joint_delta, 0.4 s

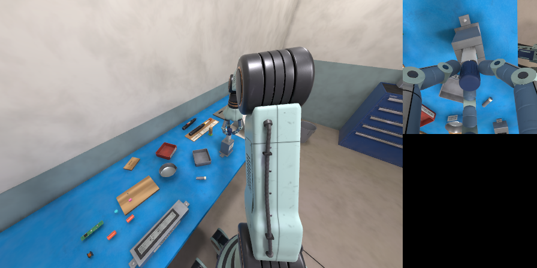R joints 52 15 94 9 65 167, 300 -370 160, 0 1 -100, -74 67 1, 27, tips 0 -22 146, 18 11 146, -19 10 147. Torso joints 201. Base. Camera 34 147 610, 52 -57 -64, -74 -67 0

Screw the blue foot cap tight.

R500500499499501391504t500499500i502501500m498501500 B500500500
